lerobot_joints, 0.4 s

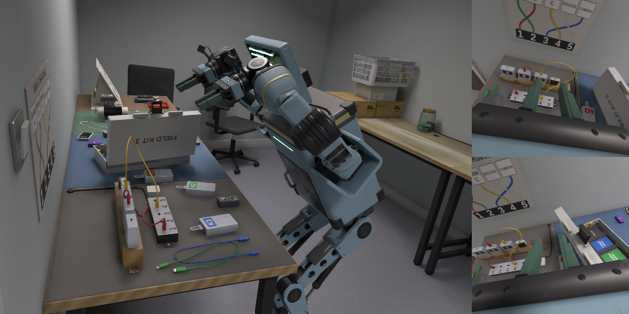R joints 156 35 -80 111 -112 93 73, 552 -132 372, 86 0 -50, 0 -100 1, 30. L joints 156 34 -78 112 -112 94 74, 545 128 373, 87 0 -50, 0 -100 0, 30. Torso joints 320. Base. Camera 841 1188 630, -35 -87 -35, -94 34 9
{"right_j1.pos": 156.4, "right_j2.pos": 34.8, "right_j3.pos": -79.6, "right_j4.pos": 110.6, "right_j5.pos": -111.9, "right_j6.pos": 92.9, "right_j7.pos": 72.6, "right_grip.pos": 27, "left_j1.pos": 155.9, "left_j2.pos": 34.4, "left_j3.pos": -78.1, "left_j4.pos": 111.7, "left_j5.pos": -112.1, "left_j6.pos": 94.1, "left_j7.pos": 74.2, "left_grip.pos": 28, "t1.pos": 319.6, "forward.pos": 0.0, "left.pos": 0.0, "turn_left.pos": 0.0}

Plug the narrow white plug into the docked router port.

{"right_j1.pos": 156.4, "right_j2.pos": 34.9, "right_j3.pos": -79.5, "right_j4.pos": 110.7, "right_j5.pos": -111.9, "right_j6.pos": 92.9, "right_j7.pos": 72.6, "right_grip.pos": 27, "left_j1.pos": 155.9, "left_j2.pos": 34.4, "left_j3.pos": -78.1, "left_j4.pos": 111.8, "left_j5.pos": -112.1, "left_j6.pos": 94.1, "left_j7.pos": 74.2, "left_grip.pos": 28, "t1.pos": 319.6, "forward.pos": 11.9, "left.pos": -49.9, "turn_left.pos": -0.1}
